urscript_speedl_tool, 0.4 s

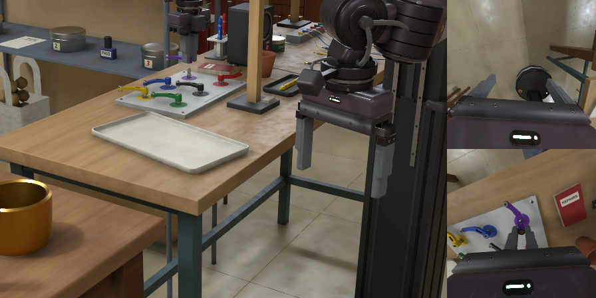R -80 509 1875, 0 100 0, 70 0 71, 15. L 160 395 894, 0 100 0, -71 0 70, 110. Base. Camera 578, 1 38 93, 100 -2 0

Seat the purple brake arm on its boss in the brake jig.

speedl(in_tool([0.002, 0.003, 0.005, 0.00, 0.00, 0.00]), a=5) # right
rq_move(255) # right
speedl(in_tool([0.001, -0.001, 0.001, 0.00, 0.00, 0.00]), a=5) # left
rq_move(0) # left
set_base([0.000, 0.000, 0.000])
